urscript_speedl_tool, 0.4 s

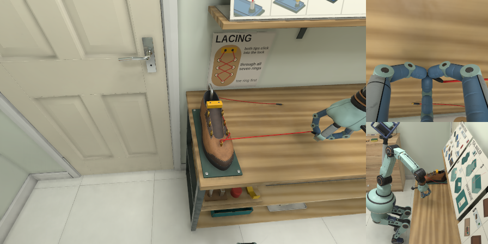R 449 419 344, -12 99 11, -93 -16 34, 4, tips 0 -9 132, 9 5 132, -9 5 132. Base. Head -5 46. Camera 1305, 0 72 70, 100 0 0

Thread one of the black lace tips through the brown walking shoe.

speedl(in_tool([-0.115, -0.230, 0.035, 0.00, 0.17, -0.60]), a=5)
rq_move(255)
set_thumb([0.000, 0.000, 0.000])
set_index([0.000, 0.000, 0.000])
set_middle([0.000, 0.000, 0.000])
set_base([0.000, 0.000, 0.000])
set_head([0.00, 0.00])
